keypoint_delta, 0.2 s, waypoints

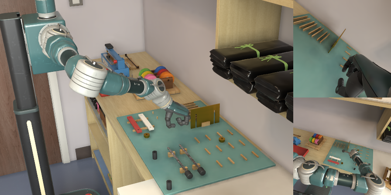R 94 759 1314, 0 100 -1, 95 1 32, 9, tips 17 30 106, 18 64 107, 6 44 75, -10 40 66, -22 39 59. Base. Camera 833, -2 43 90, 100 4 0

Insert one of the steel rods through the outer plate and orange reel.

R518506449485498496493501499t500500499i500500500m500501500r500500500l500499499 B500500500
